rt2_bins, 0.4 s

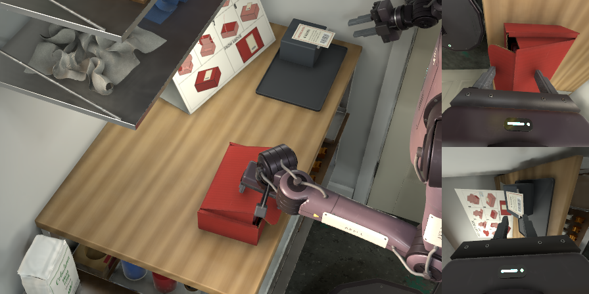R 328 -599 965, 85 -6 -52, -52 3 -86, 30. L 413 40 927, 19 -26 -95, 98 -2 20, 86. Base. Camera 206 915 2135, 22 -62 -76, -94 -33 0

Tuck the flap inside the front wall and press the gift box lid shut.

0 128 128 128 128 128 128 185 135 127 139 128 131 129 113 128 128 128
